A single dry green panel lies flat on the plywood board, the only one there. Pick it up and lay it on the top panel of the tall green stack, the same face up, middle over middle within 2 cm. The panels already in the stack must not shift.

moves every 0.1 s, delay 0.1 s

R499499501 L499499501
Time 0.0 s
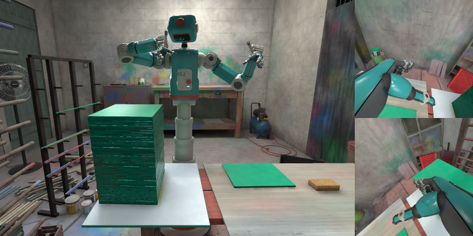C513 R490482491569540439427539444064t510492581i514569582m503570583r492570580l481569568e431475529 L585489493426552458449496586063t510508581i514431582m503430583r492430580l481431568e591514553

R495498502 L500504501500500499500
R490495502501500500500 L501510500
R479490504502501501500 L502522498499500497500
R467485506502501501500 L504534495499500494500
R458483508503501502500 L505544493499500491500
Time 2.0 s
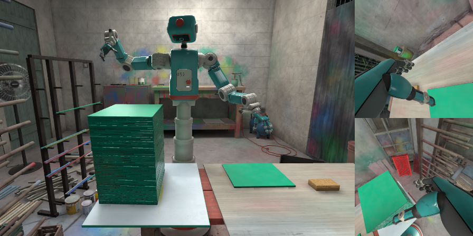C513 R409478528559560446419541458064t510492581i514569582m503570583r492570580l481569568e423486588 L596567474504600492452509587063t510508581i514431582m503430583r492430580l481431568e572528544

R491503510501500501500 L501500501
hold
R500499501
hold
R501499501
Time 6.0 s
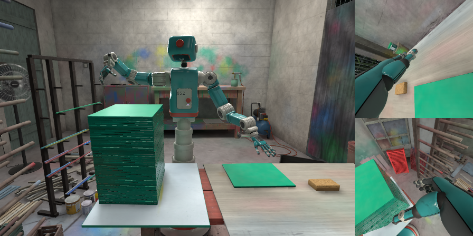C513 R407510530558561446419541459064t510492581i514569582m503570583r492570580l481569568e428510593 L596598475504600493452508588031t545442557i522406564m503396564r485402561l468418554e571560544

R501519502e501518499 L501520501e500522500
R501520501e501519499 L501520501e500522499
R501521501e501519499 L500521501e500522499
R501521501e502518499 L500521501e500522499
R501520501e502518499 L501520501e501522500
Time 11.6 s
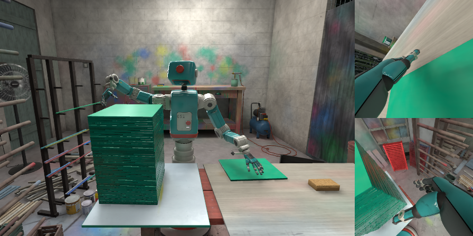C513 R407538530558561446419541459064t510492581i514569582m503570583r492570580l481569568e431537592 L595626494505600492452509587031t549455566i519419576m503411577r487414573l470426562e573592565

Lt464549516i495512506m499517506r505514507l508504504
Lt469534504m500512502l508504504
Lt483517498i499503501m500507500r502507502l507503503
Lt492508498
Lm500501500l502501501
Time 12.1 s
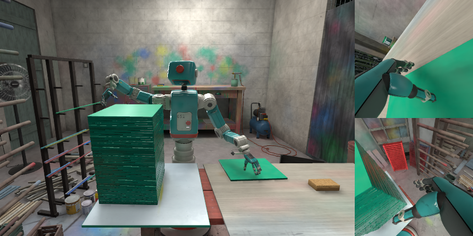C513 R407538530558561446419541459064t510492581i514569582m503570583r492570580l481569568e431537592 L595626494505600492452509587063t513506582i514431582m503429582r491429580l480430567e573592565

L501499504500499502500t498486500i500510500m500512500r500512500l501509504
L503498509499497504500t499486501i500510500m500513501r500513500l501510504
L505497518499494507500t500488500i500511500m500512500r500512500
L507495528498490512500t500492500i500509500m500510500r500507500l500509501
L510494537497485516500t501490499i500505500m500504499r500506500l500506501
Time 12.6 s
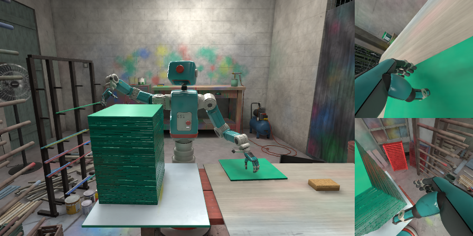C513 R407538530558561446419541459064t510492581i514569582m503570583r492570580l481569568e431537592 L597625501495599491444505583039t510493582i514445583m503444583r492444580l482443572e573591570

L512493543497482519500t500496500m500504500l500505500
L512493546496480521500t501490498i500505499m500503499r500503500
L512494546495478523500t502478493i500513497m500508499
L513495546495476523500t500502500i500501500m500501500r500501500
L513495546494474524500m500499501
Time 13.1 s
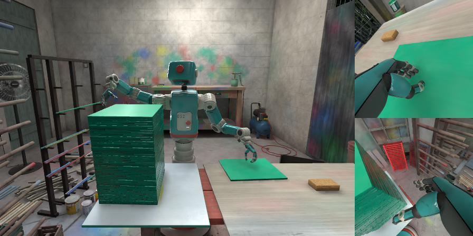C513 R407538530558561446419541459064t510492581i514569582m503570583r492570580l481569568e431537592 L603622524463590475419483557011t511475579i514456581m503452582r492448580l482448572e569585585

L513497544493472524500
L512499541492470524500
L510501537491469524500
L509503534490469524500
L508505529488470524500
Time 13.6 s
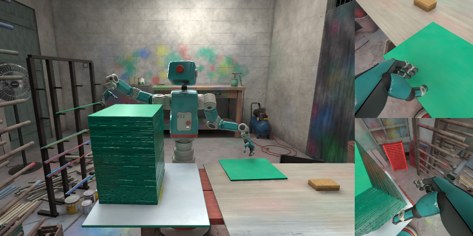C513 R407538530558561446419541459064t510492581i514569582m503570583r492570580l481569568e431537592 L608620542452566442414453519029t510488582i514450583m503449583r492449580l482448572e563583591

L506507525487470523500
L504510521486471523500
L502512517484472523500
L499513513482473523500
L496514510480474523500
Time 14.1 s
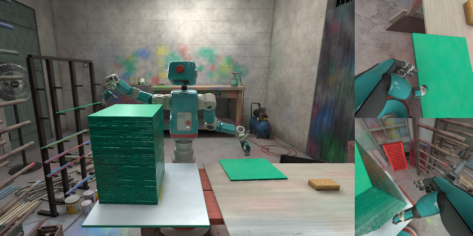C513 R407538530558561446419541459064t510492581i514569582m503570583r492570580l481569568e431537592 L610624553472528408439421495029t510489582i514450583m503449583r492449580l482448572e559585591

L493516507478476523500
L491517504476478523500
L488517502476480522500
L487516500477483520500
L488514499480488516500
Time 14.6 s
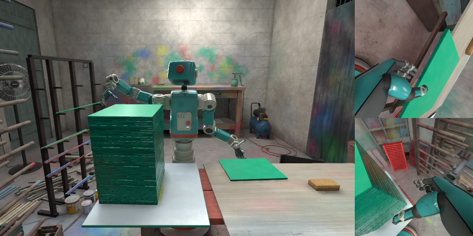C513 R407538530558561446419541459064t510492581i514569582m503570583r492570580l481569568e431537592 L606632555514479403479404517029t510489582i514449583m503449583r492449580l482448572e555591583

L491510499486492511500
L495506499492496506500
hold
hold
hold
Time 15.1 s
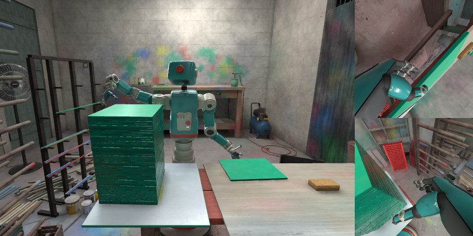C513 R407538530558561446419541459064t510492581i514569582m503570583r492570580l481569568e431537592 L604635555524468408487405530029t510489582i514449583m503449583r492449580l482448572e556592580

L499499497t500496500i500502500m500501500r500504500l500504500
L498498494500500501500t501483496i500509498m500505499
L499499490t500494500i500503500m500502500
L500500488t501482494i500510497m500507498
L501500486t499507502i500498501m500501500
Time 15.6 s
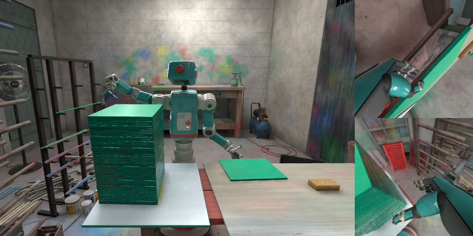C513 R407539530558561446419541459064t510492581i514569582m503570583r492570580l481569568e431537592 L603634551524468408488405530013t511477580i514456582m503453582r492452580l482452572e553593580

L501499486
L501500487m500498501e497500499
L501500487e499500501
L502500490e499500500
L501500493
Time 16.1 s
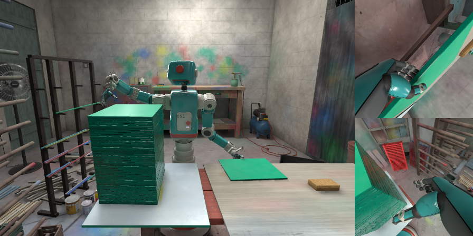C513 R407539530558561446419541459064t510492581i514569582m503570583r492570580l481569568e431537592 L603634544524468408488405530021t510485582i514453583m503453583r492452580l482452572e552594579

L501500496
hold
hold
Lt500494500i500505500m500505500r500505500l500505500
hold
Lt500494500i500506500m500505500r500505500l500505500
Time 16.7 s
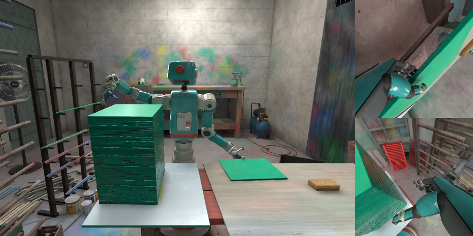C513 R407539530558561446419541459064t510492581i514569582m503570583r492570580l481569568e431537592 L603634543524468408488405530020t510484582i514454583m503454583r492453580l482453572e551594578

Lt500495500i500506500m500505500r500505500l500505500
Lt500495500i500506500m500505500r500505500l500505500
Lt500495500i500501500m500505500r500505500l500505500
Lt501492497i500506498m500502499r500506500l500506500
Lt503478489i499514494m500506497r500505499
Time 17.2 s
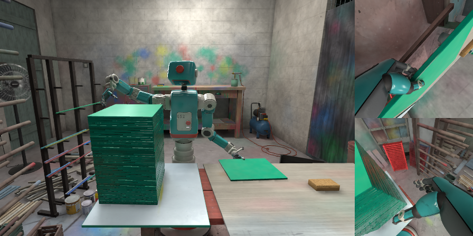C513 R407538530558561446419541459064t510492581i514569582m503570583r492570580l481569568e431537592 L603634543524468408488405529008t510478583i514459584m503460584r491461581l482462572e551594578

Lt505467477i498521489m500510494r501506498
Lt506466475i498522488m501511494r501508497
Lt506466475i498522488l501502499
hold
Lm499511494r502508497
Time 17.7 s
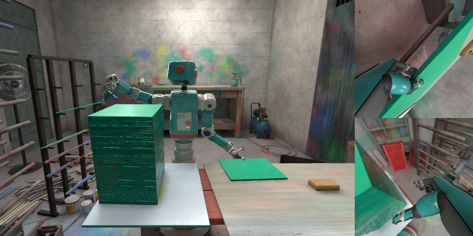C513 R407539530558561446419541459064t510492581i514569582m503570583r492570580l481569568e431537592 L603634543524469408488405529005t510476582i514461583m505461583r491462581l482465572e551594578

hold
hold
R501497501 L500497500e501496501
R501490502e501488503 L500491500e501490502
R501481502e501479503 L501482500e500483502
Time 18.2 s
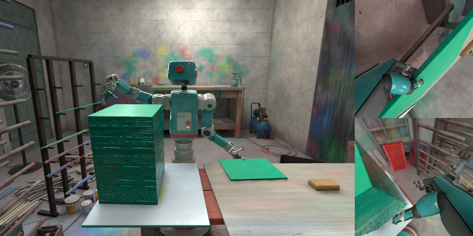C513 R407538530558561446419541459064t510492581i514569582m503570583r492570580l481569568e431534593 L603633543524469408488405529005t510475582i514461583m503461582r492462581l482465572e551592579

R501476502e500474503 L501476500498500500500e498480502
R500475501e500474502 L500474500e497479503
R500478500e499476502 L500477501e498480502
R501485500e500481503 L500484501e503482499
R501494500e500490503 Le504490497
